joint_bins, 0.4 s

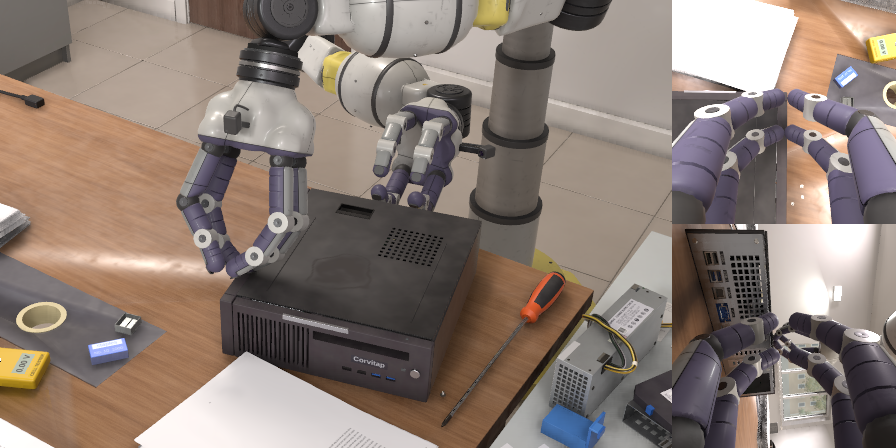R joints 36 6 -76 94 -58 -58 87, 766 186 111, 94 32 12, -11 -4 99, 14, tips 30 -20 234, 29 20 234, -29 20 234, -29 -19 235. L joints 83 0 -73 35 -132 75 -35, 1098 146 129, 47 16 -87, 32 -95 0, 3, tips 30 17 232, 29 -11 233, -29 -12 231, -29 13 233. Torso joints 591. Camera 1924 924 930, -67 -50 -55, -61 79 2

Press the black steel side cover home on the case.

128 128 128 128 128 128 128 18 128 128 128 128 128 128 128 128 128 128 128 128 128 128 128 128 128 128 128 0 128 105 116 128 160 109 128 160 110 128 95 110 128
